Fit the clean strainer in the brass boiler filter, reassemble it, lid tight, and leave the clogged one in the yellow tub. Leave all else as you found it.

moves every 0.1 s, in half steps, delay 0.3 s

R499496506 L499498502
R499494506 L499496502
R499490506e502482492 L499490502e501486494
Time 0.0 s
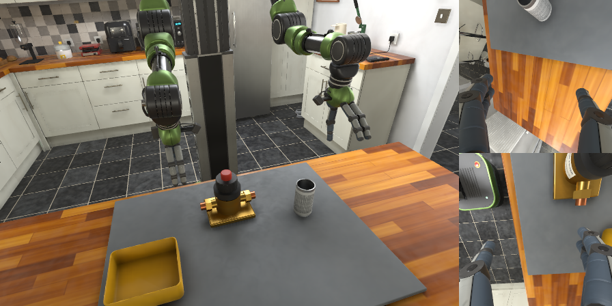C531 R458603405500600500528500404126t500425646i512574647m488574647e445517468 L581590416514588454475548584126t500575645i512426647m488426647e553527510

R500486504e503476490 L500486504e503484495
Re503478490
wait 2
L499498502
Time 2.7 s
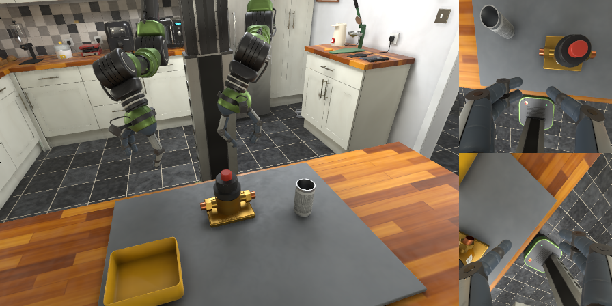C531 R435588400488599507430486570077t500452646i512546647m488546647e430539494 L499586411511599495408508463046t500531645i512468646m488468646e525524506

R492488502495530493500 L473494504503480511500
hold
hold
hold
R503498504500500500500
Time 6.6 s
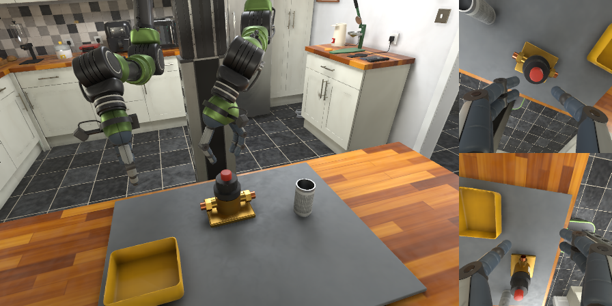C531 R437585377498600504452495588077t500452646i512546647m488546647e429542476 L494585390500600500419500441049t500533645i512467647m488467647e523523485

L502548504t500495500i500505500m500505500
L501540505t500495500i500505500m500505500
L502524504t500495500i500505500m500505500
R501498503 Lt500495500i500505500m500505500
Lt500495500i500505500m500505500
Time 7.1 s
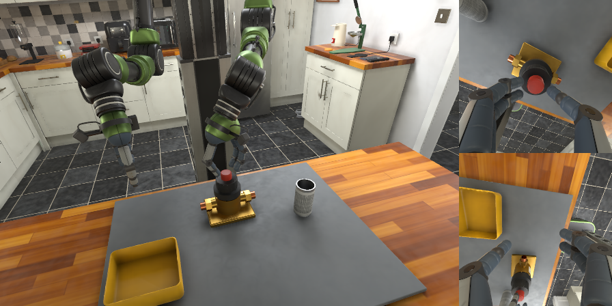C531 R437585377498600504452495588077t500452646i512546647m488546647e429542476 L495596389500600500419500441033t500525645i512475647m488475647e523520482

Lt500501500i500505500m500505500
L501498505i500505500m500505500
Lt500499500i500501500m500501500
Lt500488496i500506498m500505498
Lt500478492i500512495m500513495
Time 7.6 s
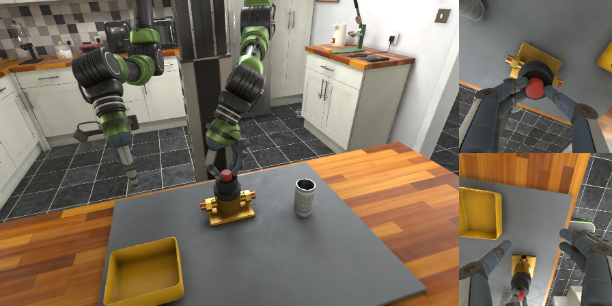C531 R437585377498600505452495588077t500452646i512546647m488546647e429542476 L495598389500600500419500441024t500523646i512481647m488481647e523519482

Lt500474488i500518492m500519492
hold
Li500519492m500520492
Lt500477490
hold
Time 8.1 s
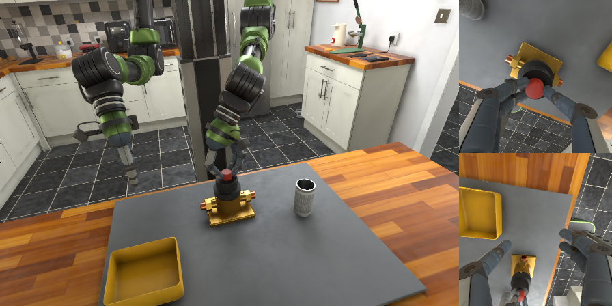C531 R437585377498600505452495588077t500452646i512546647m488546647e429542476 L494598389500600500419500441019t500518644i512482646m488482646e522520482

L502494504
L502474504
L502448504
L502416504500500500500
L500394504501500498500
L501380503
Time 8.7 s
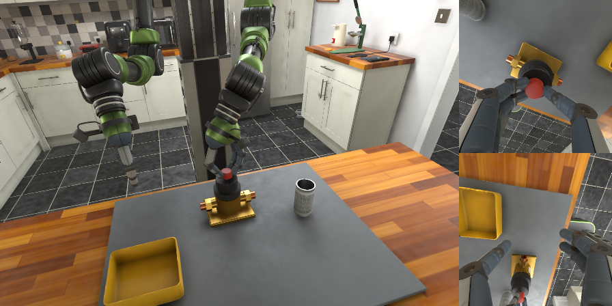C531 R437585377498600505452495588077t500452646i512546647m488546647e429542476 L495595389500600500419500441019t500518644i512482646m488483646e523521483

R504498505 L504382505
R522500506500498500500 L530398513503496499500
R544502512500496500500 L561422522503494499500
R574504516502494501500 L593454532503490499500
R596506522502492501500 L612476538501488498500
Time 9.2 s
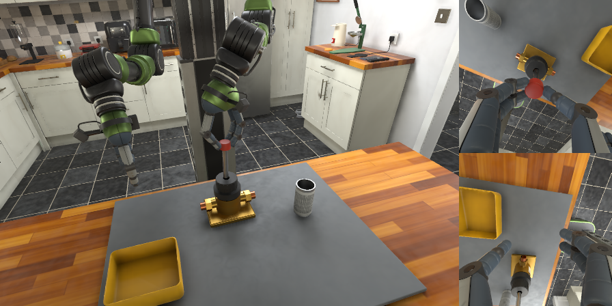C531 R438585377498600505452495588077t500452646i512546647m488546647e430542476 L496571389501600500420501441019t500518644i512482646m488483646e523523485

R611506524502490501500 L621490544501486498500
R615508526502488501500 L621492544501486498500
R615508526502488501500 L619492543501486498500
R615508526502488501500 L619494543501486498500
R615508526502490501500 L619494543501486498500
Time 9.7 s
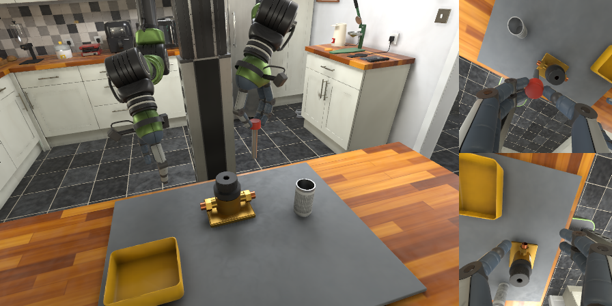C531 R458587381496600506446493584077t500452646i512546647m488546647e436542478 L519565397502600501425502433019t500518644i512482646m488483646e533530492

R615508526500490500500 L619494543503486499500
R610512526500490500500 L619492543503486499500
R601520525502490501500 L619494543501486498500
R576528517502492501500 L618494544501486498500
R548532512 L619492543501486498500
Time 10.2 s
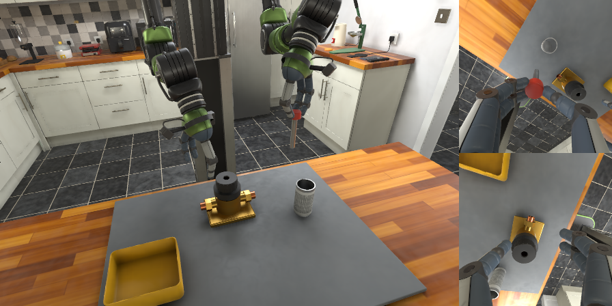C531 R484589387495600506439492579077t500452646i512546647m488546647e444541477 L546563406502600503433503426019t500518644i512482646m488483646e543534499

R521524508 L619492543501486498500
R507512504 L617492542501486498500
L614494542501488498500
L611494540501488498500t500478491i500520492
L595494535501490498500
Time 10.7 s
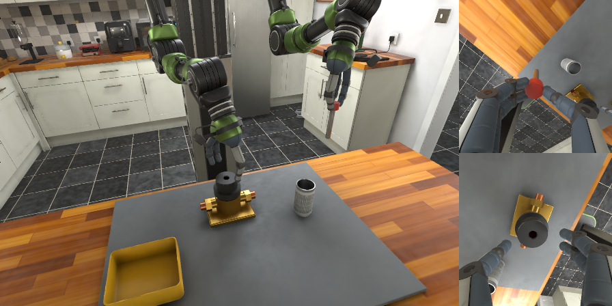C531 R495595389494600507437491577077t500452646i512546647m488546647e449540476 L573562415502600503442504419019t500518644i512482646m488483646e553535503

L573494527503492499500
L539496516501494498500
L517496507
hold
hold
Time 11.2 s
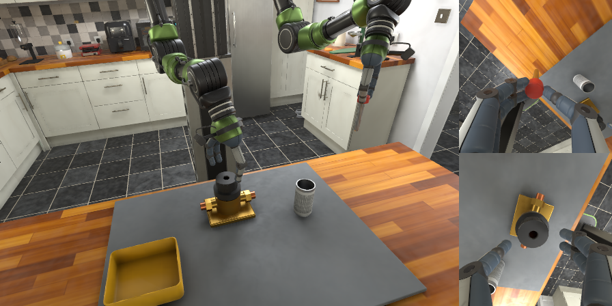C531 R495595389494600507437491577077t500452646i512546647m488546647e449540476 L593562422502600505448505415019t500519644i512482646m488483646e560534505

hold
hold
hold
R497498501 L496498500
L494498499
hold
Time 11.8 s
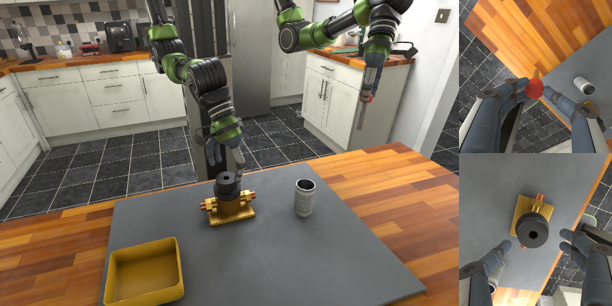C531 R495595389494600507437491577077t500452646i512546647m488546647e449540476 L593562422503600504449505414019t500519644i512482646m488483646e560534505

R496498502 L495496501
hold
hold
hold
R498518499t500505500i500495500m500495500 L499498502
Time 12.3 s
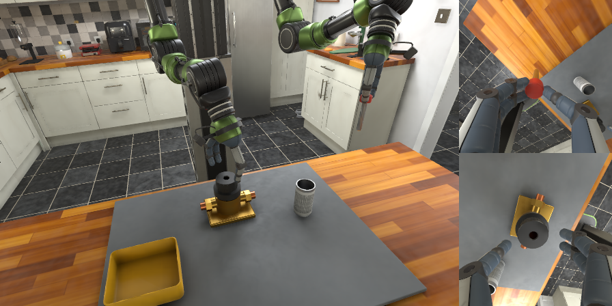C531 R495595389494600507437491577077t500452646i512546647m488546647e448540476 L593562422503600504449505414019t500519644i512482646m488483646e560534505

R499536497
R499550497t500505500i500495500m500495500
R500546500t500505500i500495500m500495500
R499530502t500505500i500495500m500495500
Rt500505500i500495500m500495500
Rt500505500i500495500m500495500
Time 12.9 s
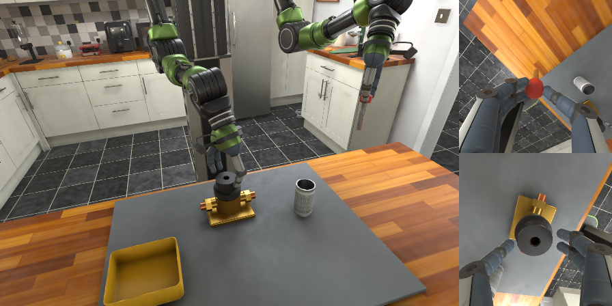C531 R495603388494600507437490577065t500458646i512540647m488540647e449539476 L593562421503600504449505414019t500519644i512482646m488483646e560534505

Rt500505500i500495500m500495500
Rt500500499i500495500m500495500
Rt500504499i500497499m500497499
Rt500515497i500490498m500490498
Rt500525493i500483496m500483496
Rt500528492i500480495m500480495
Ri500479495m500479495
Lt500479491i500521491m500520491
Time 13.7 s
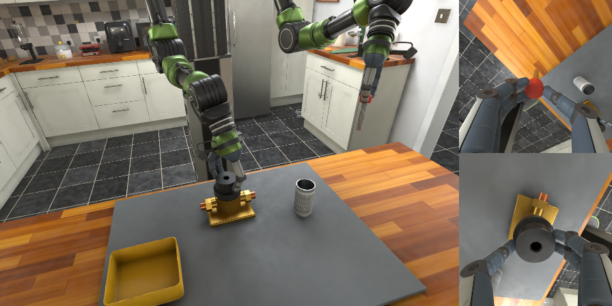C531 R495604388494600507437491577053t500464645i512534646m488534646e449539476 L593562421503600504449505414019t500519644i512482646m488483646e560534505

R496498502
hold
hold
R495498501
hold
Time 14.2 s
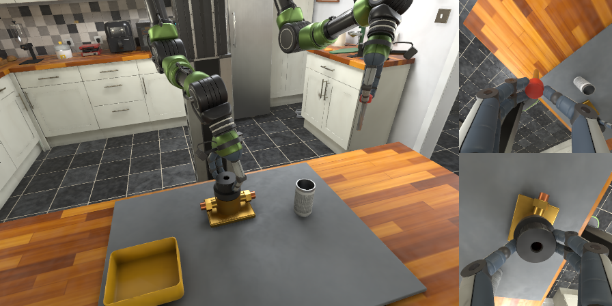C531 R495605388494600507437491577052t500465645i512534646m488533646e449539476 L593562421503600504449505414019t500519644i512482646m488483646e560534505

hold
R496500502498494499500
R496500502498484499500
R496502502500470500500
R496502502500456500500
R496502502500436500500
R496500502501418498500
R494500503501396498500
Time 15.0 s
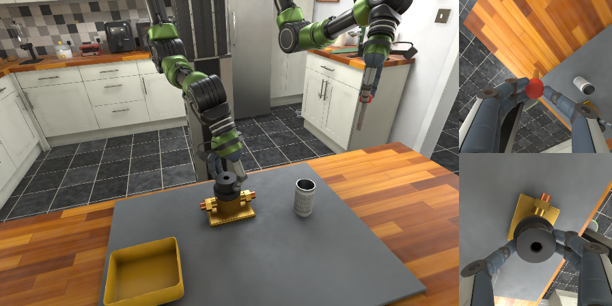C531 R495605388493600506428491569052t500465644i512534646m488533646e448539475 L593562422503600504449505414019t500519644i512482646m488483646e560534505

R494498503501376498500
R493498503500364500500
R495496501501360498500
R495496501501360498500
R495496501501360498500
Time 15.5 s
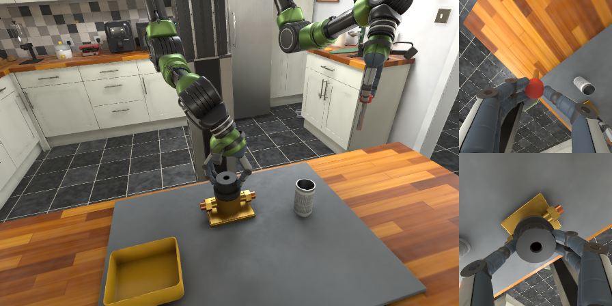C531 R495604388491600500401491504052t500465645i512533646m488533646e449534467 L593562422503600504449505414019t500519644i512482646m488483646e560534505

R495496501501360498500
R496496500500360500500
R496496500502362501500
R496496500502362501500
R496496500502360501500
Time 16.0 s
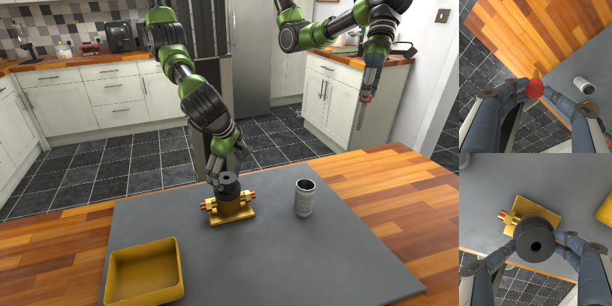C531 R495604388496600492449491415051t500465645i512533646m488533646e456522453 L593562422503600504449505414019t500519644i512482646m488483646e560534505

R495496501500360500500
R495496501500360500500i500481496m500482496
R495496501499360502500
R495496501497360501500
R495496501497360501500
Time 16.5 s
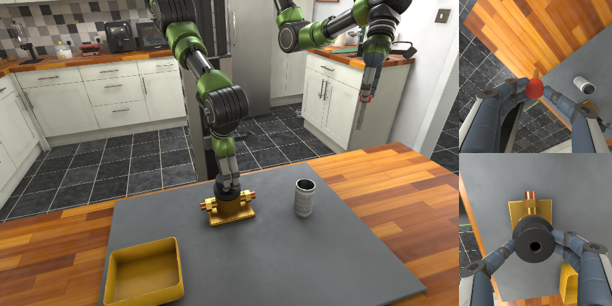C531 R495604388505600493550491414051t500464644i512532646m488532646e465510447 L593562422503600504449505414019t500519644i512482646m488483646e560534505

R497496501497360501500
R497498501499362502500
R497498501497362501500
R497498501497362501500
R497496501497362501500
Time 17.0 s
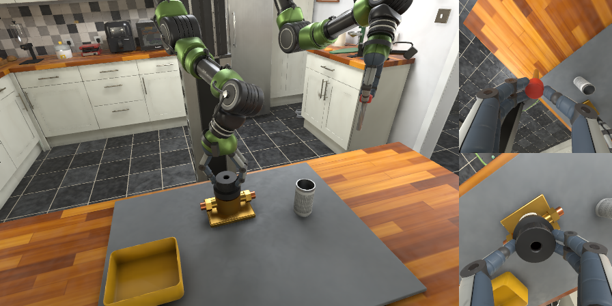C531 R495604388509600502599490514052t500464644i512533646m488532646e462526461 L593562421503600504449505414019t500519644i512482646m488483646e560534505

R497498501498362499500
R499498502500362500500
R499498502498366499500
R497498501497384501500
R496498502498410499500
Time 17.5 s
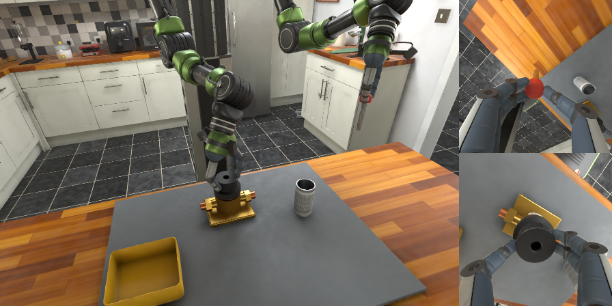C531 R495604388503599509535490593052t500465644i512533647m488533646e454537473 L593562421503600504449505414019t500519644i512482646m488483646e560534505

R497498501498446499500
hold
hold
hold
hold
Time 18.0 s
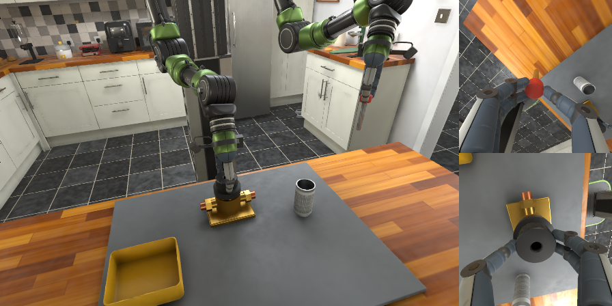C531 R495604388498600509475491596051t500465644i512533647m488533646e450539477 L593562422503600504449505414019t500519644i512482646m488483646e560534505

R496498502t500514498i500489498m500490498
R496498502500502500500t500500501i500499500m500499500
R496496502500508500500t500499500i500501500m500501500
R496494502500516500500t500498500i500503500m500502500
R496496502500536500500t500497499i500504500m500503500
R496496502500558500500t500495500i500507500m500507500
R498498503500588500500i500505500 Lt500479492i500521490
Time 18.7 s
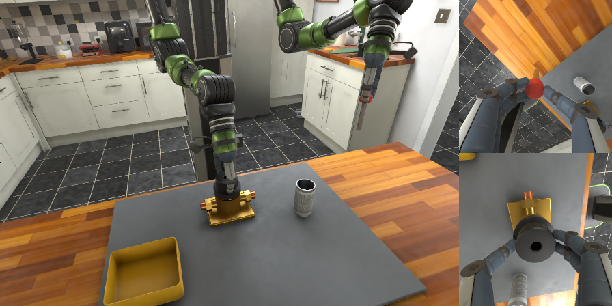C531 R495604388498600509477491597056t500462645i512535647m488535647e450539477 L593562421503600504449505414019t500519644i512482646m488483646e560534505

R499498502500612500500t500498501
R499498502499626502500
R498498499499632502500
R499498502499632502500
R497498501499634502500
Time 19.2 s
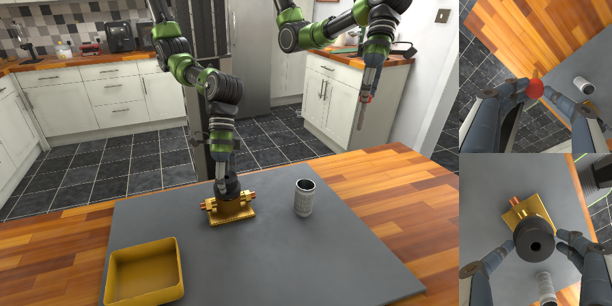C531 R494603388504600509535490593067t500457645i512541647m488541647e455536473 L593562421503600504449505414019t500519645i512483646m488483646e560534505

R497496501500632500500
R496496502500632500500
R496496502502632501500
R496498502502632501500
R496496502502632501500
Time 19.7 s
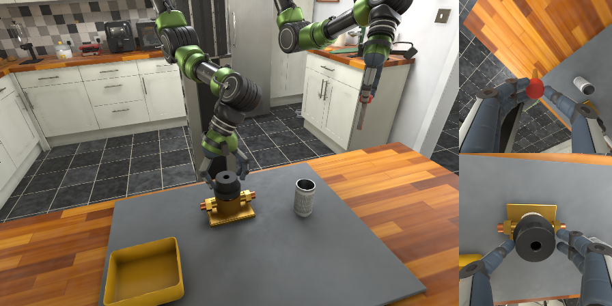C531 R495603388509600501598490518067t500458646i512541647m488542647e462526461 L593562421503600504449505414019t500520645i512483646m488484646e560534505

R497496505502632501500
R495494504500634500500
R494494506500634500500
R494496506500632500500
R496496507501632498500
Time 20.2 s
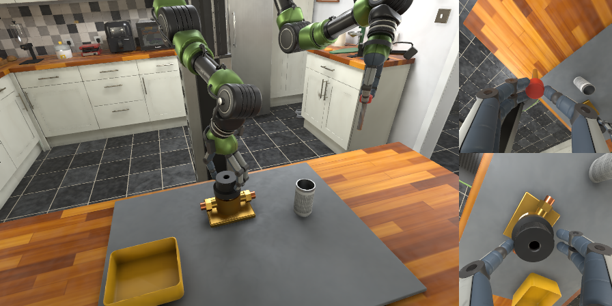C531 R495604388506600493566491426067t500458646i512541647m488542647e465512448 L593562421503600504449505414019t500520645i512483646m488484646e560534505

R497496505501632498500
R497498505501632498500
R498498503501632498500
R498498503500632500500
R498498503500634500500
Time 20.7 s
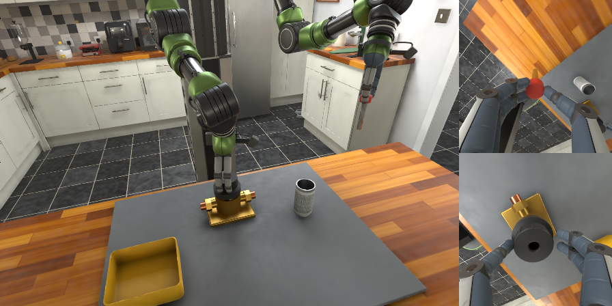C531 R495603388496600492461491408067t500458646i512541647m488542647e456521453 L593562421503600504449505414019t500520645i512483646m488484646e560534505

R498498503500634500500
R498498503501632498500
R498498503499632497500
R500500504498632499500
R500502504498628499500
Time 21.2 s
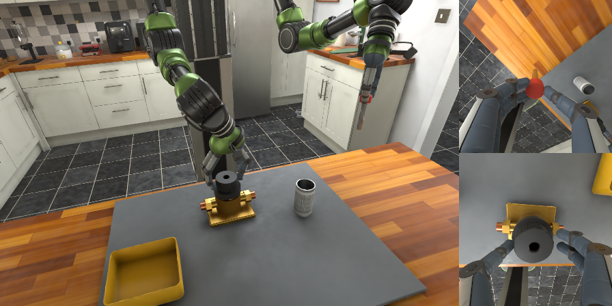C531 R494603388491600498403490477067t500458646i512541647m488542647e450533466 L593562421503600504449505414019t500520645i512483646m488484646e560534505

R501502503498612499500
R502500501498588499500
R500498500498554499500
hold
hold
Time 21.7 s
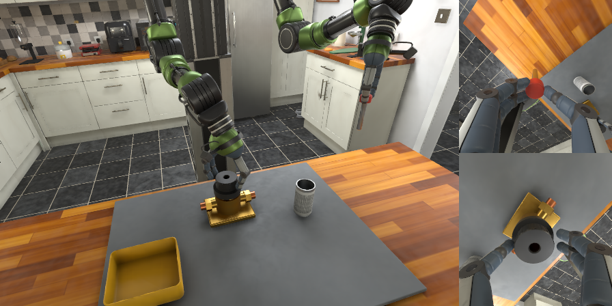C531 R494604388493600506425491566067t500458646i512541647m488542647e448539475 L593562422503600504449505414019t500520645i512483646m488484646e560534505

R498500503
hold
hold
hold
hold
R501498503
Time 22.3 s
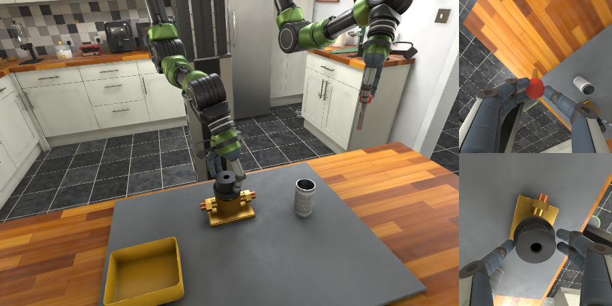C531 R494604388495600506437492577067t500458646i512541647m488542647e448540476 L593562421503600504449505414019t500520645i512483646m488484646e560534505

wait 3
Rt500504500i500496500m500496500 Lt500477490i500519491m500518492
R498498503500498500500t500512500i500488500m500488500
R498498503500494500500t500512500i500488500m500488500
R498498503500486500500t500504500i500498500m500497500
R496498502500470500500t500509498i500495499m500497499
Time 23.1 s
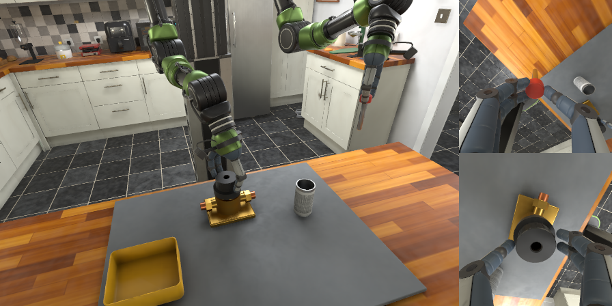C531 R495604388495600507437492577063t500460646i512539647m488540647e448539476 L593562421503600504449505414019t500520645i512483645m488484646e560534505

R498500503500450500500t500519495i500487497m500489498
R498500503502418501500t500526491i500481495m500482495
R498498503502390501500t500525492m500483496
R495498504500372500500t500527492i500478495m500480496
R495496504499366497500m500480495
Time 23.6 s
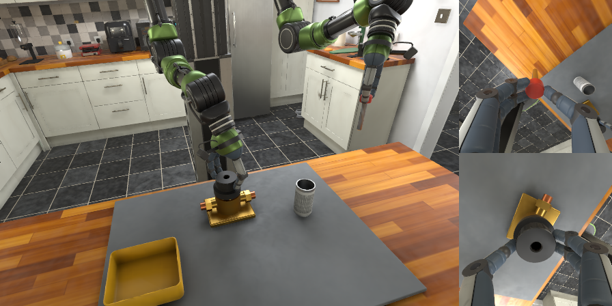C531 R495604388493600505421491561052t500465645i512534647m488534646e448539474 L593562421503600504449505414019t500520645i512483645m488484646e560534505

R496496502501366498500
R496496502501366498500
R496496502501364498500
R495496501501364498500
R496496500502364501500
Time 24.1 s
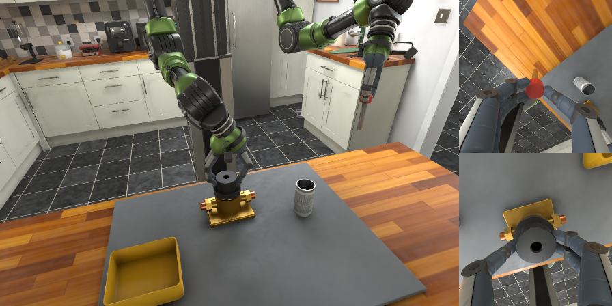C531 R495604388491600496409491460051t500465645i512533646m488533646e451531463 L593562422503600504449505414019t500520645i512483645m488484646e560534505

R496496500502366501500
R496496500502366501500
R496496500500366500500
R496496500500364500500
R497496501500364500500
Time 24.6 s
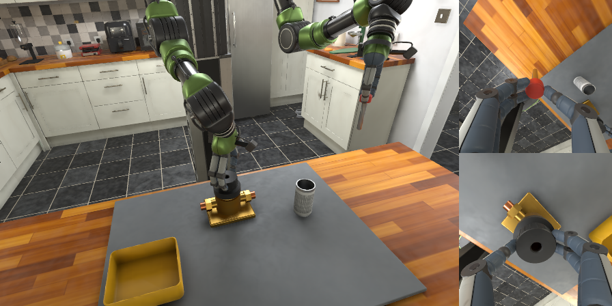C531 R495604388498600491478491403051t500465645i512533646m488533646e459517450 L593562422503600504449505414019t500520645i512483645m488484646e560534505

R497496501499364502500
R497496501499364502500
R497496501497364501500
R497496501497366501500
R499496502497366501500
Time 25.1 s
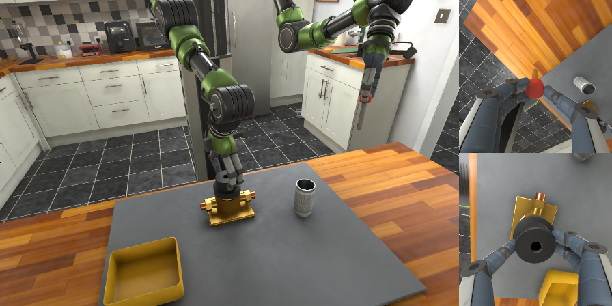C531 R495604388507600495572491432051t500465645i512533646m488532646e465514451 L593562421503600504449505414019t500520645i512483645m488484646e560534505

R500496500497364501500
R500496500497364501500
R499496502497364501500
R499496502498366499500
R499496502498366499500
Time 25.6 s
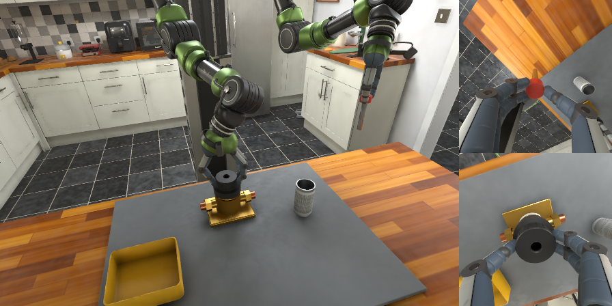C531 R495603388509600504596490527051t500465645i512533646m488532646e461529465 L593562421503600504449505414019t500520645i512483645m488484646e560534505

R501496503498364499500
R501496503497368498500
R499496502497386498500
R499496502498410496500
R499496502499446497500
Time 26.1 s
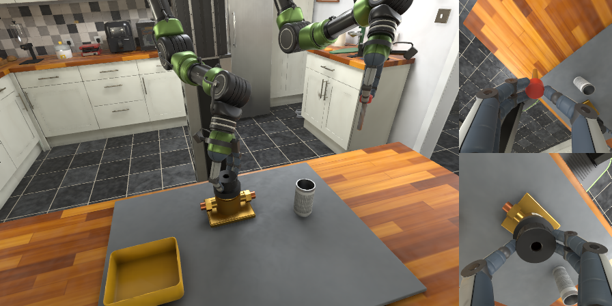C531 R495603388500600510515490598051t500465645i512533646m488533646e453538475 L593562421503600505449505414019t500520645i512483645m488484646e560534505

hold
hold
R498496503500498500500
hold
hold
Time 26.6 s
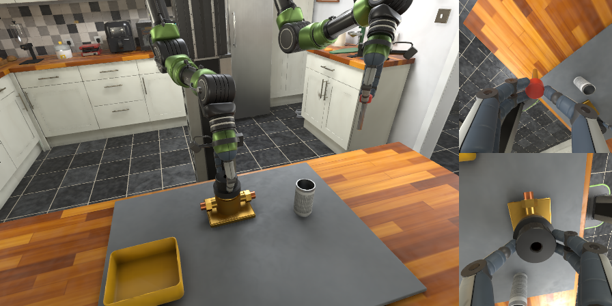C531 R495603388498600509474491596051t500465645i512533646m488533646e450539477 L593562421503600504449505414019t500520645i512483645m488484646e560534505

R498498503500502500500t500521495i500484496m500486497
R498496503500504500500t500507499i500495499m500495499
R498496503500508500500t500499500i500501500m500501500
R496494502500516500500t500498500i500502500m500502500
R497494501500536500500t500498500i500503500m500503500
R499494502500558500500t500497500i500504500m500504500
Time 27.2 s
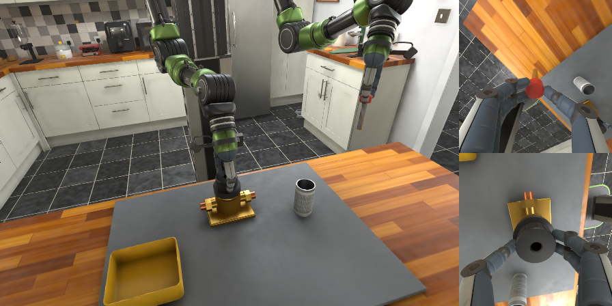C531 R495603388498600509477491597055t500463645i512534647m488534646e450539477 L593562421503600504449505414019t500520645i512483645m488484646e560534505

R499498502500588500500t500495500i500506500m500506500
R498500503500612500500
R497498501500626500500t500498500
R497496501499632502500
R497498501499632502500
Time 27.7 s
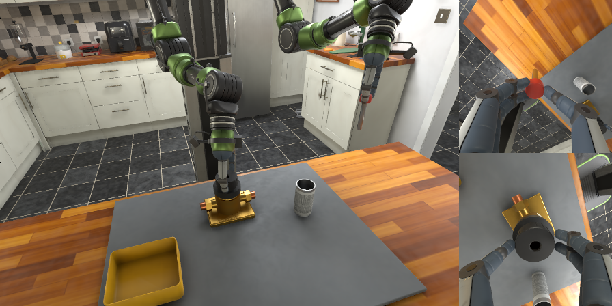C531 R495603388502600509526490596065t500458645i512540647m488540646e454537475 L593562422503600504449505414019t500520645i512483645m488484646e560534505

R497498501499632502500
R499498502499632502500
R499496502500632500500
R496496502500632500500
R496496502502632501500
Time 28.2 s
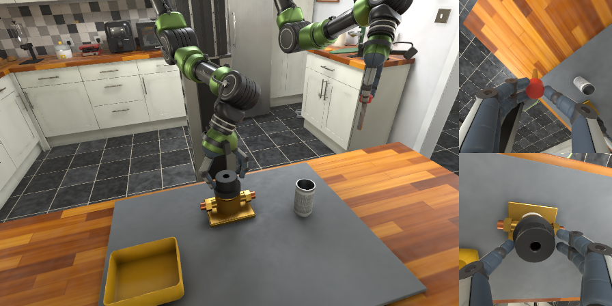C531 R495603388509600503596491528067t500457645i512541646m488541646e461528464 L593562421503600504449505414019t500520645i512483645m488484646e560534505

R495496504502632501500
R495496504502632501500
R495496504500634500500
R495496504500634500500
R494496506500634500500
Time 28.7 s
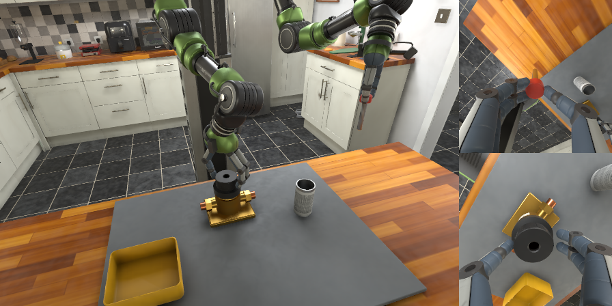C531 R495603388506600493566491426067t500457645i512541646m488541646e465515451 L593562421503600504449505414019t500520645i512483645m488484646e560534505

R497496505501632498500
R497498505501632498500
R497498505501632498500 Lt500476489i500519492m500518493
R497498505501632498500
R498498503501632498500
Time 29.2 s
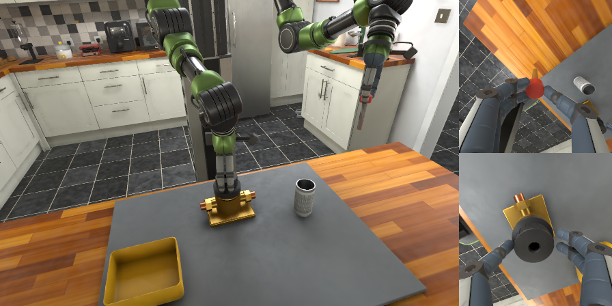C531 R495603388498600491480491402067t500457645i512541646m488541646e458519451 L593562421503600504449505414019t500520645i512483645m488484646e560534505

R498496503500632500500
R498498503500632500500
R500498504500632500500
R498498503499632497500
R498500503498632499500
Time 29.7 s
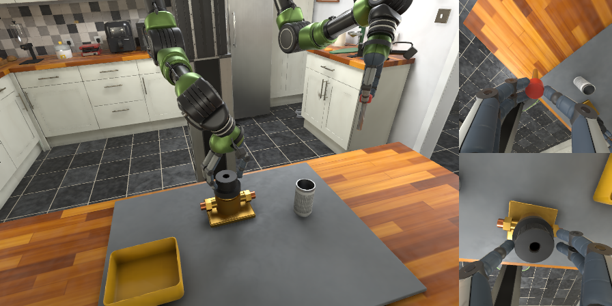C531 R495603388491600498403490476067t500457645i512541646m488541646e450532463 L593562421503600504449505414019t500519645i512483646m488483646e560534505

R499502502498630499500
R502502501498612499500
R502500501498588499500
R499498502498554499500
hold
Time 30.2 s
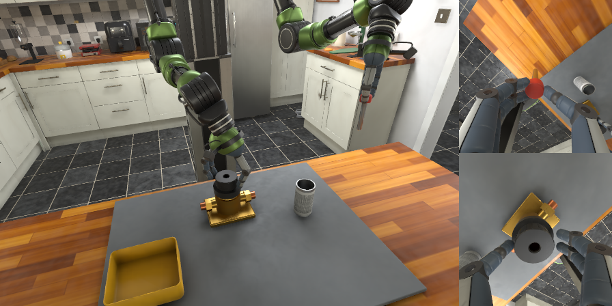C531 R495603388493600506425491566067t500457645i512541646m488541646e448539474 L593562422503600504449505414019t500519645i512483646m488483646e560534505

hold
hold
hold
R498500503500498500500t500509500i500492500m500491500
Rt500512500i500488500m500488500
R498498503500494500500t500512500i500488500m500488500
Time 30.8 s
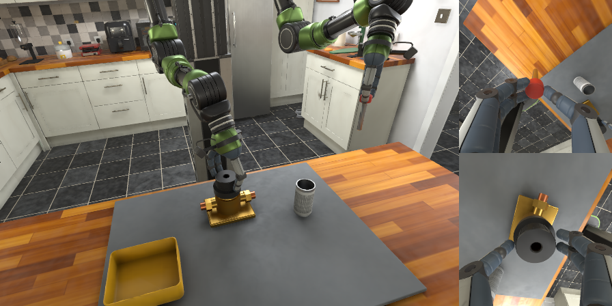C531 R495603388495600506437492577067t500457645i512541646m488541646e448540476 L593562421503600504449505414019t500519645i512483646m488483646e560534505

R499498502500486500500t500501500i500501500m500501500
R499498502500470500500t500511498i500495499m500494499
R498498503500450500500t500521495i500487497m500486497
R498498503502418501500t500525493i500482496m500481496
R497498505502390501500i500483496
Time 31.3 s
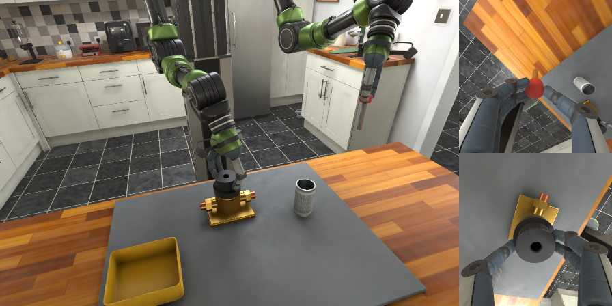C531 R495603388494600506431492572054t500464645i512534647m488534647e448539476 L593562421503600504449505414019t500519645i512483646m488483646e560534505

R497498505501372498500t500527492i500480495m500479495
R497498505501366498500
R495496504501364498500
R496496502501364498500
R496498502501366498500
